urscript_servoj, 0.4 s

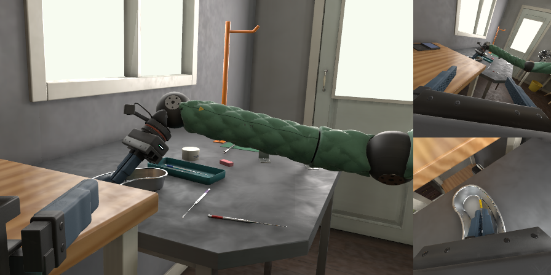R joints 56 31 -37 61 -97 71 -52, 1053 -301 32, 35 63 -69, 88 -48 0, 4. L joints 31 -3 20 108 75 -99 137, 797 208 206, 35 -93 -8, -93 -35 5, 110. Torso joints 603. Camera 582 379 305, 35 -91 -21, -93 -37 4
servoj([0.9803, 0.5450, -0.6462, 1.0653, -1.6873, 1.2331, -0.9122]) # right
rq_move(246) # right
servoj([0.5366, -0.0491, 0.3558, 1.8774, 1.3122, -1.7320, 2.3894]) # left
rq_move(0) # left
set_torso([0.603])

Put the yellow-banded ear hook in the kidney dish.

servoj([0.9639, 0.5317, -0.6296, 1.0494, -1.6997, 1.2297, -0.9318]) # right
rq_move(211) # right
servoj([0.5352, -0.0491, 0.3564, 1.8774, 1.3126, -1.7318, 2.3878]) # left
set_torso([0.604])
